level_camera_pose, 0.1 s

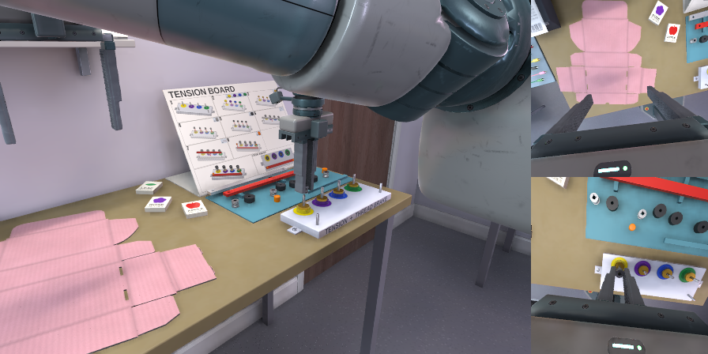R 90 300 744, 0 100 0, 73 0 68, 18. L -293 109 501, 0 100 0, 80 0 60, 128. Base. Camera 380, 0 35 94, 100 0 0
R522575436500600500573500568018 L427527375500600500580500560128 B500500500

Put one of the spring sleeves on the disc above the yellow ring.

R522575436500600500573500568000
